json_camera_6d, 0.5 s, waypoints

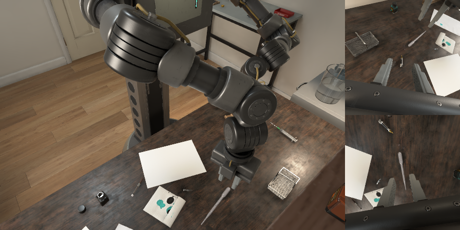R 157 182 645, 0 71 71, 79 43 -43, 30. L 238 57 756, -14 99 -2, -99 -14 7, 44. Base. Camera 707, 0 -71 -71
{"right": {"position": [0.157, 0.182, 0.645], "rotation": [0.612, -0.561, 0.558, 0.791, 0.431, -0.434], "gripper": 0.030}, "left": {"position": [0.238, 0.057, 0.756], "rotation": [-0.068, -0.033, -0.997, -0.988, -0.136, 0.072], "gripper": 0.044}, "base": [0.000, 0.000, 0.000]}

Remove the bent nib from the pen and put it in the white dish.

{"right": {"position": [0.212, 0.121, 0.733], "rotation": [0.129, -0.706, 0.697, 0.992, 0.090, -0.093], "gripper": 0.030}, "left": {"position": [0.333, 0.018, 0.786], "rotation": [-0.082, 0.050, -0.995, -0.967, -0.244, 0.068], "gripper": 0.044}, "base": [0.000, 0.000, 0.000]}
